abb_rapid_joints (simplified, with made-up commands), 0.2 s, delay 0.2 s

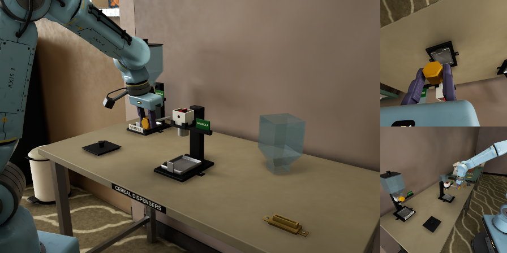R joints 59 10 37 115 -24 56 -3, 438 -188 916, 15 -7 -99, 49 87 1, 35. Torso joints 342. Base. Camera -435 -568 1202, 92 25 -31, 27 -96 0
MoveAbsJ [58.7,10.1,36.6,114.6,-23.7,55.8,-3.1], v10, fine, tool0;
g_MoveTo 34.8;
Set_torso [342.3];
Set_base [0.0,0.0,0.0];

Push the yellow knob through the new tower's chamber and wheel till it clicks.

MoveAbsJ [60.1,12.8,36.2,111.9,-24.2,56.2,-10.7], v60, fine, tool0;
g_MoveTo 0.0;
Set_base [-0.1,0.1,0.0];
